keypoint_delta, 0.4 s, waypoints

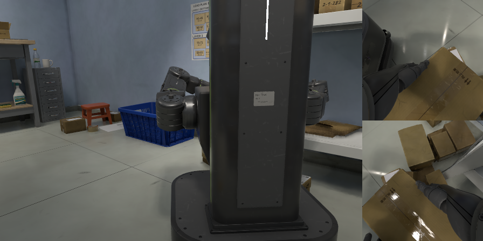R 287 376 1305, -58 62 -53, 26 75 60, 22, tips 58 74 73, 26 105 95, 4 112 100, -17 105 96, -38 89 83. L 236 385 1240, 33 72 61, 59 -66 46, 22, tips 57 -74 73, 26 -105 94, 5 -112 100, -17 -105 96, -38 -88 83. Base. Camera 673, -1 22 97, 100 3 0

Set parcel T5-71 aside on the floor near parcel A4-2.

R496502496502506508494484489t500500500i499492504m501494504r502492504l502494504 L502501503492505497510486511t500500500i499512507m499500500r501502502l503510506 B470475486
